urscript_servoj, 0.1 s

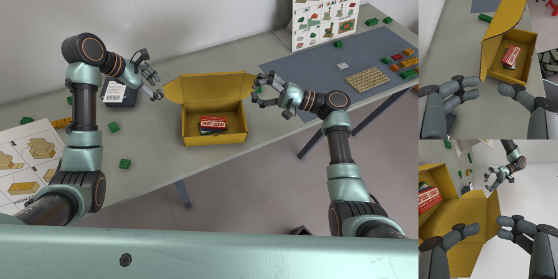R joints 17 14 81 100 -76 -82, 577 -113 233, 28 96 -3, -1 3 100, 26, tips 0 -22 129, 12 21 130, -12 21 131. L joints 27 11 99 42 -100 37, 592 181 214, 33 -50 -80, -90 -42 -11, 28, tips 0 24 129, 12 -22 131, -12 -22 130. Torso joints 702. Base. Head 2 60. Camera 121 3 707, 50 2 -87, 3 -100 0
servoj([0.3053, 0.2521, 1.4068, 1.7486, -1.3305, -1.4339]) # right
rq_move(203) # right
set_thumb([0.000, -0.022, 0.129]) # right
set_index([0.012, 0.021, 0.130]) # right
set_middle([-0.012, 0.021, 0.131]) # right
servoj([0.4665, 0.1983, 1.7261, 0.7333, -1.7525, 0.6521]) # left
rq_move(198) # left
set_thumb([0.000, 0.024, 0.129]) # left
set_index([0.012, -0.022, 0.131]) # left
set_middle([-0.012, -0.022, 0.130]) # left
set_torso([0.702])
set_base([0.000, 0.000, 0.0000])
set_head([0.0336, 1.0467])

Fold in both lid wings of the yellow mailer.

servoj([0.3707, 0.2537, 1.4338, 1.5867, -1.4099, -1.0959]) # right
rq_move(204) # right
set_middle([-0.012, 0.021, 0.130]) # right
servoj([0.4659, 0.1988, 1.7270, 0.7341, -1.7526, 0.6524]) # left
set_base([0.000, 0.000, -0.0001])
